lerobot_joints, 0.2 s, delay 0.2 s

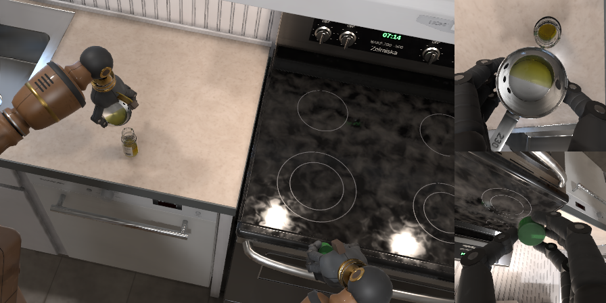R joints 45 -11 75 23 -98 -156, 712 -20 230, 26 54 -80, -96 22 -16, 32, tips 0 -23 144, 23 11 146, 0 26 145, -23 10 146. L joints 17 55 80 50 -94 11, 520 624 136, 12 9 -99, -93 -33 -14, 68, tips 0 44 145, 23 -37 146, 0 -41 146, -23 -35 146. Torso joints 907. Camera 231 -220 1306, 34 42 -84, 83 -55 7
{"right_j1.pos": 44.5, "right_j2.pos": -10.9, "right_j3.pos": 74.8, "right_j4.pos": 23.3, "right_j5.pos": -98.2, "right_j6.pos": -156.2, "right_grip.pos": 25, "right_thumb_x.pos": 0.0, "right_thumb_y.pos": -23.5, "right_thumb_z.pos": 144.2, "right_index_x.pos": 23.0, "right_index_y.pos": 10.8, "right_index_z.pos": 146.1, "right_middle_x.pos": 0.0, "right_middle_y.pos": 26.0, "right_middle_z.pos": 145.4, "right_ring_x.pos": -23.0, "right_ring_y.pos": 9.5, "right_ring_z.pos": 146.0, "left_j1.pos": 16.8, "left_j2.pos": 55.4, "left_j3.pos": 80.5, "left_j4.pos": 49.5, "left_j5.pos": -93.5, "left_j6.pos": 10.9, "left_grip.pos": 54, "left_thumb_x.pos": 0.0, "left_thumb_y.pos": 44.3, "left_thumb_z.pos": 144.7, "left_index_x.pos": 23.0, "left_index_y.pos": -36.8, "left_index_z.pos": 146.3, "left_middle_x.pos": 0.0, "left_middle_y.pos": -41.1, "left_middle_z.pos": 146.5, "left_ring_x.pos": -23.0, "left_ring_y.pos": -35.3, "left_ring_z.pos": 146.5, "t1.pos": 906.7}

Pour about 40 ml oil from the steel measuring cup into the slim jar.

{"right_j1.pos": 44.6, "right_j2.pos": -10.7, "right_j3.pos": 74.5, "right_j4.pos": 23.4, "right_j5.pos": -98.1, "right_j6.pos": -156.2, "right_grip.pos": 14, "right_thumb_x.pos": 0.0, "right_thumb_y.pos": 4.1, "right_thumb_z.pos": 131.5, "right_index_x.pos": 23.0, "right_index_y.pos": -2.1, "right_index_z.pos": 140.2, "right_middle_x.pos": 0.0, "right_middle_y.pos": 6.2, "right_middle_z.pos": 138.9, "right_ring_x.pos": -23.0, "right_ring_y.pos": -1.8, "right_ring_z.pos": 141.1, "left_j1.pos": 17.8, "left_j2.pos": 55.1, "left_j3.pos": 79.8, "left_j4.pos": 50.1, "left_j5.pos": -93.9, "left_j6.pos": 11.0, "left_grip.pos": 42, "left_thumb_x.pos": 0.0, "left_thumb_y.pos": 10.5, "left_thumb_z.pos": 136.7, "left_index_x.pos": 23.0, "left_index_y.pos": -16.2, "left_index_z.pos": 142.3, "left_middle_x.pos": 0.0, "left_middle_y.pos": -22.5, "left_middle_z.pos": 143.6, "left_ring_x.pos": -23.0, "left_ring_y.pos": -14.8, "left_ring_z.pos": 142.4, "t1.pos": 906.8}
